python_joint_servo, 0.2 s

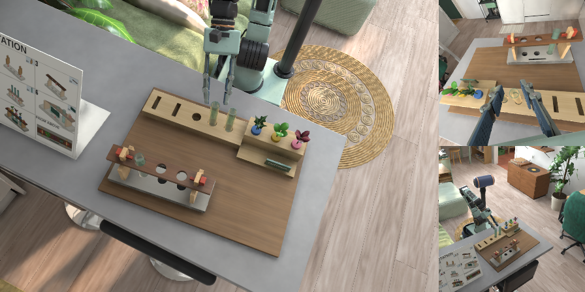R joints -8 -39 -20 125 10 55 -34, 353 -37 185, 64 22 -73, 32 -95 0, 42. Torso joints 177. Base. Camera 893 77 974, -45 -6 -89, -34 94 10
arm.servo_j([-0.139, -0.689, -0.353, 2.181, 0.169, 0.965, -0.591])
arm.gripper.move(0.042)
torso.move(0.177)
base.move(0.000, 0.000, 0.000)

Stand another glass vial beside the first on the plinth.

arm.servo_j([-0.146, -0.695, -0.372, 2.231, 0.172, 0.923, -0.612])
